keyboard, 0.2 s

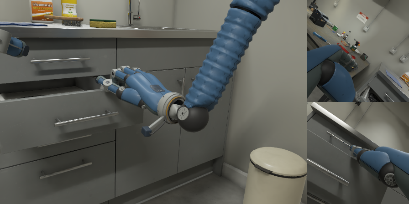R -95 284 898, -49 60 63, -37 -80 48, 0, tips 106 152 127, 41 129 167, 9 135 177, -23 126 169. L -295 39 416, 2 29 96, 100 8 -5, 154, tips 26 17 196, 37 -167 199, 7 -168 200, -22 -169 194. Camera 324, 1 28 96, 100 -5 0

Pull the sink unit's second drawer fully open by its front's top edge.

R> d28 s36 k1 l1
